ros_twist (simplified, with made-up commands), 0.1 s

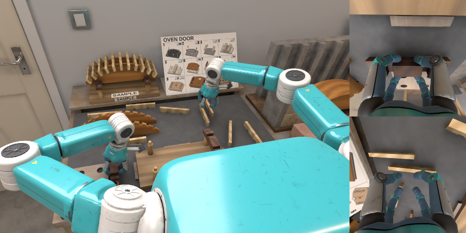R 637 -124 902, 25 -2 -97, -64 75 -18, 37, tips 0 -25 123, 25 0 123, 0 25 123, -25 0 123. L 397 325 833, 0 24 -97, -70 -69 -17, 39, tips 0 26 122, 27 0 123, 0 -26 121, -25 0 121. Base. Camera -180 244 1551, 74 -19 -64, -23 -97 3

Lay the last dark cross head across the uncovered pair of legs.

right_twist: {linear: {x: 0.000, y: 0.000, z: 0.000}, angular: {x: 0.00, y: 0.00, z: 0.00}}
right_gripper: {position: 0.037}
right_thumb: {thumb_x: 0.000, thumb_y: 0.000, thumb_z: 0.000}
right_index: {index_x: 0.000, index_y: 0.000, index_z: 0.000}
right_middle: {middle_x: 0.000, middle_y: 0.000, middle_z: 0.000}
right_ring: {ring_x: 0.000, ring_y: 0.000, ring_z: 0.000}
left_twist: {linear: {x: -0.003, y: -0.008, z: 0.128}, angular: {x: 0.00, y: 0.00, z: 0.00}}
left_gripper: {position: 0.024}
left_thumb: {thumb_x: 0.000, thumb_y: 0.000, thumb_z: 0.000}
left_index: {index_x: 0.000, index_y: 0.000, index_z: 0.000}
left_middle: {middle_x: 0.000, middle_y: 0.000, middle_z: 0.000}
left_ring: {ring_x: 0.000, ring_y: 0.000, ring_z: 0.000}
cmd_vel: {linear: {x: 0.000, y: 0.000}, angular: {z: 0.00}}
